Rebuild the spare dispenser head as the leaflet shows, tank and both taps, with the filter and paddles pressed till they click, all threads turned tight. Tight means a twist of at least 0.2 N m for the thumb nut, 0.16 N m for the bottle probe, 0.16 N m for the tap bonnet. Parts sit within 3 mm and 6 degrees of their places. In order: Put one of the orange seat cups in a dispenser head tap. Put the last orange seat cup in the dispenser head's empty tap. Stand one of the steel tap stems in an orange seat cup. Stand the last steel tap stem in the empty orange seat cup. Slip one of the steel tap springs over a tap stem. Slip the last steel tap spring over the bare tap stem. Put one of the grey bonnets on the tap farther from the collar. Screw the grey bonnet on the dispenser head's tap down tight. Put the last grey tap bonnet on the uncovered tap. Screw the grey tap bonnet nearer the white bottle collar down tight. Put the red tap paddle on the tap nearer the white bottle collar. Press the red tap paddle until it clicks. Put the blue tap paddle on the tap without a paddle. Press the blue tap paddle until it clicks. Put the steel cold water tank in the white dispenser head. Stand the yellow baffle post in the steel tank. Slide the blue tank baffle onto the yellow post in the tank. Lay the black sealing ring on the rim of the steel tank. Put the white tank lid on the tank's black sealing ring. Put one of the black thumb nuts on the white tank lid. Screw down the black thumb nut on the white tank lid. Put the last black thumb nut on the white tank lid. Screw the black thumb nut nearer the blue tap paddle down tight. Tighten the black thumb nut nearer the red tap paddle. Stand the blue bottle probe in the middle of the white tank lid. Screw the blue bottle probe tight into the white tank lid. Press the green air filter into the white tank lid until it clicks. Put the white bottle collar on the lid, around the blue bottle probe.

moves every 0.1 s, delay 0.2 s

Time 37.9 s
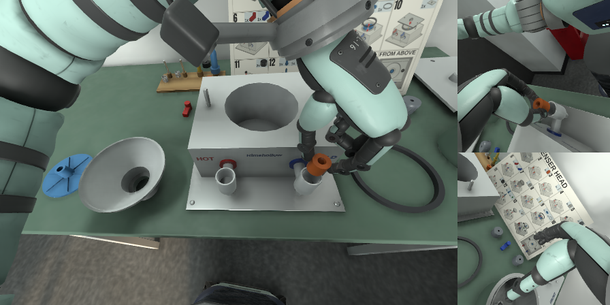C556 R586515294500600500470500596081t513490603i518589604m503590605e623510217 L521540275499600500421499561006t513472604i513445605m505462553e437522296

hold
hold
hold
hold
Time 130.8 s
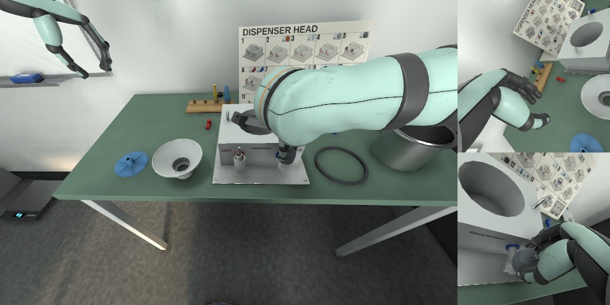C548 R528569314500600500547500588032t512517605i521560606m505562606e592521274 L435525330500600500445500416026t512480604i521442606m505442606e379521267

R502499499500446500500t500494500i500506500m500505500
R501499499500446500500t500496500
R500499499500446501500t500498500
R501499499500446502500
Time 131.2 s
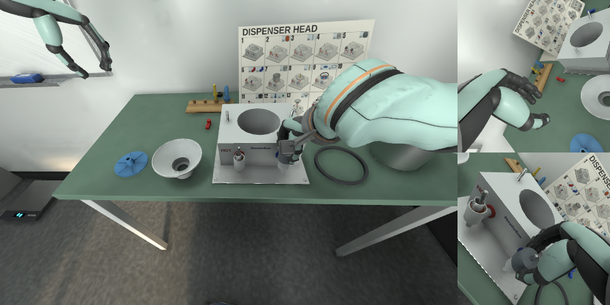C548 R528569314501600499468501595039t512513605i521564606m505565606e606541268 L435525330500600500445500416026t512480604i521442606m505442606e379521267

R501499499500446502500
R500499500500446501500t500504500i499496500m500496500e485522511
R500499500500446500500t500506500i500493500m500494500
R499499499500449501500
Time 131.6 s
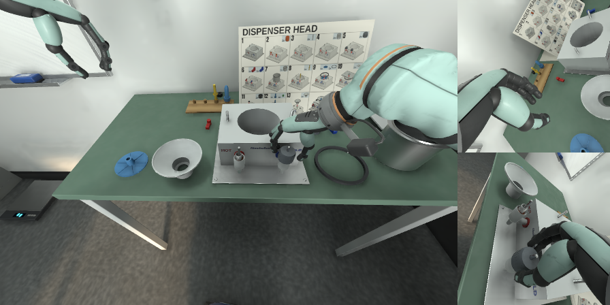C548 R528569314501600500409501541042t512512605i520567606m505567606e605552268 L435525330500600500445500416026t512480604i521442606m505442606e379521267

R499499498500469501500t500505500i500493500m500494500
R500499499500495500500t501500500i500498500m500494500
R501499498499523499500m500494500
R501499498499544499500t500503499i499495499m500498499
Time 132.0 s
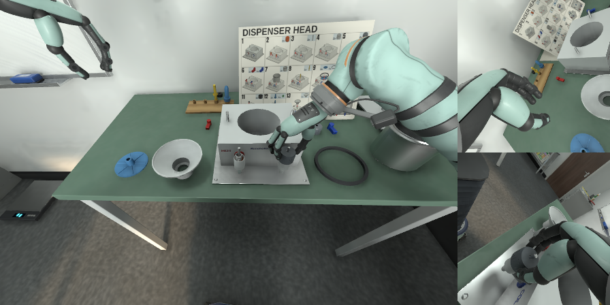C548 R528569314499600500401499486031t512516605i520560606m505559606e599553273 L435525330500600500445500416026t512480604i521442606m505441606e379521267

R501499499500552500500t501510498i499493498m500496498e521494484
R502499499501553500500t501515497i499491498m500494497
R501499499501554500500t501515497m500492497
R501498499500554500500i499491498e499475501
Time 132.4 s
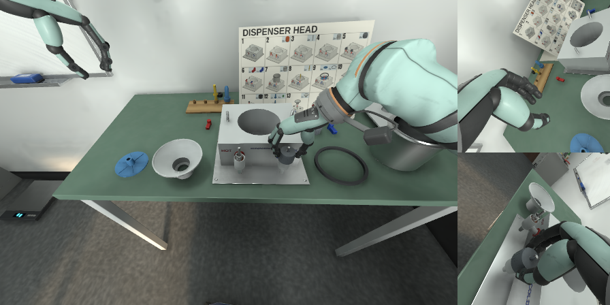C548 R528569314501600500416501555029t512517604i520558606m505559606e607549267 L435525330500600500445500416026t512480604i521442606m505441606e379521267

R501498499500554501500
R501498498501554500500t502514497
R500498498501554499500
R500498498501554499500
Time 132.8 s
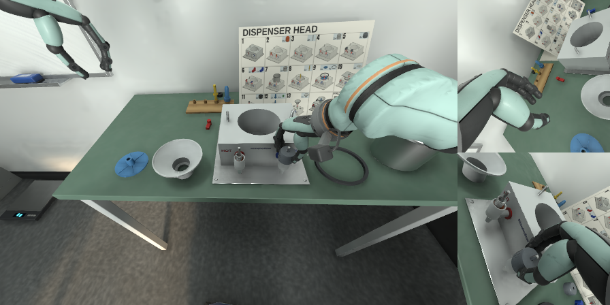C548 R528570314500600499473501596029t512517604i521558606m506559605e604536269 L435525330500600500445500416026t512480604i521442606m505441606e379521267

R500498498501554499500
R500497498500550499500t502510498i499494498m500494498
R501497498500532499500t501503500i500498500m500498500
R500497498501509500500t500499500i500501500m500501500
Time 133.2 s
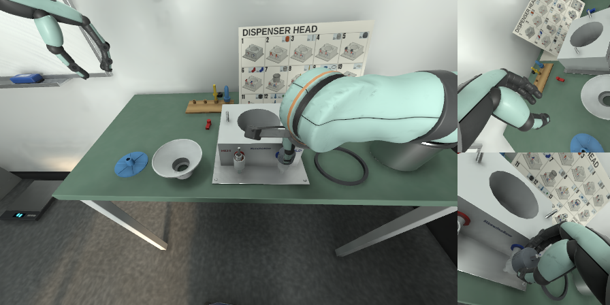C548 R528570314500600500551500586029t512517604i521558606m506560605e586515275 L435525330500600500445500416026t512480604i521442606m505441606e379521267

R500497498500480500500t500499500i500501500m500501500e518524501
R501498498500457500500t500498500i500501500m500501500
R502499499500448500500t500497500i500501500m500501500
R501499499500446500500t500494500i499506499m500505499
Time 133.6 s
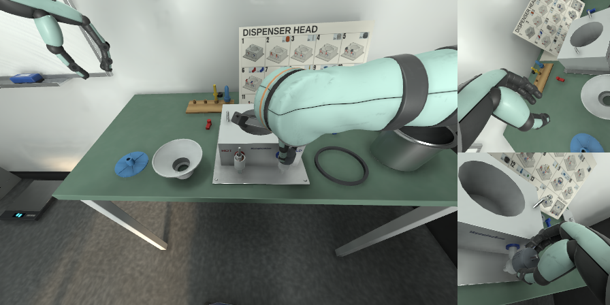C548 R528569314500600499547501588033t512516604i521561606m506562606e592522274 L436525330500600500445500416026t512480604i521442606m505441606e379521267

R500499499500446501500t501496500i499507499m500506499
R501499499501445501500t501498500i499505499m500504499
R502499499501445501500m500501500
R501499500500446501500
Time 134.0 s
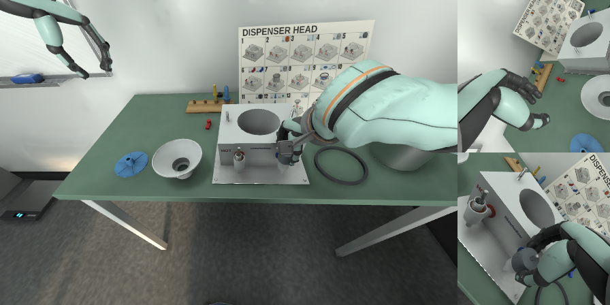C548 R528569314501600499468501595042t512512604i520566605m506567605e606542268 L435525330500600500445500416026t512480604i521442606m505441606e379521267

R501499500500446501500e495527504
R500499499500446501500t500504500i500498500m500497500
R500499499499445501500t500505500i500496500m500495500
R500498499499449501500t500505500i500496500m500495500
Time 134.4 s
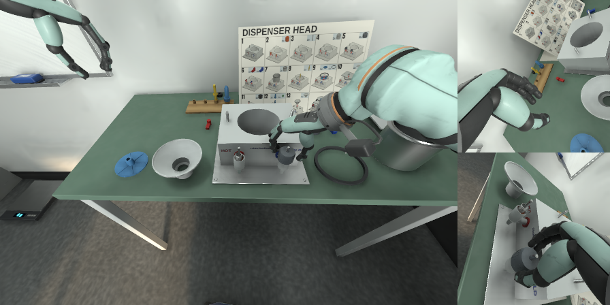C548 R528569314501600500409501541043t512512604i520567605m506567605e605552268 L435525330500600500445500416026t512480604i521442606m505441606e379521267

R499498499500470501500t500504500i500495500m500495500
R499499499500495500500t500504500m500495500
R500499498500522499500t500499500i500496500m500495500
R501499498500543499500i500496500m500497500e519500485
